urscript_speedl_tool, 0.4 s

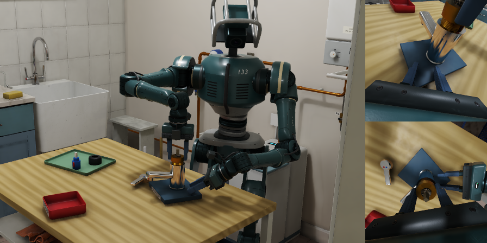R -7 609 1656, 0 100 0, 99 0 -15, 47. L 48 716 1619, -83 54 15, 18 0 98, 40. Base. Camera 753, 1 28 96, 100 -2 0

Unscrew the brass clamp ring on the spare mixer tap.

speedl(in_tool([0.000, 0.000, -0.002, 0.00, 0.00, -1.52]), a=5) # right
rq_move(169) # right
speedl(in_tool([0.000, 0.000, 0.000, 0.00, 0.00, 0.00]), a=5) # left
rq_move(161) # left
set_base([0.000, 0.000, 0.000])
